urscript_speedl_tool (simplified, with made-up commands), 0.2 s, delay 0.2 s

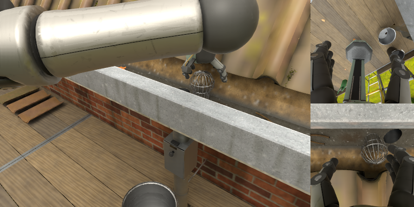R 153 397 743, 26 91 33, -81 2 58, 110, tips 0 -65 145, 23 62 147, 0 63 147, -23 62 147. L -511 266 810, 0 100 0, 100 0 9, 126, tips 0 76 145, 23 -74 147, 0 -74 147, -23 -74 147. Camera 1352, -3 57 82, 100 6 0

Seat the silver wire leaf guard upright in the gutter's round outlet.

right: speedl(in_tool([-0.019, 0.053, 0.101, 0.04, -0.03, 0.15]), a=5)
right: rq_move(31)
right: set_thumb([0.000, 0.000, 0.000])
right: set_index([0.000, 0.000, 0.000])
right: set_middle([0.000, 0.000, 0.000])
right: set_ring([0.000, 0.000, 0.000])
left: speedl(in_tool([0.000, 0.000, 0.000, 0.00, 0.00, 0.00]), a=5)
left: rq_move(0)
left: set_thumb([0.000, 0.000, 0.000])
left: set_index([0.000, 0.000, 0.000])
left: set_middle([0.000, 0.000, 0.000])
left: set_ring([0.000, 0.000, 0.000])
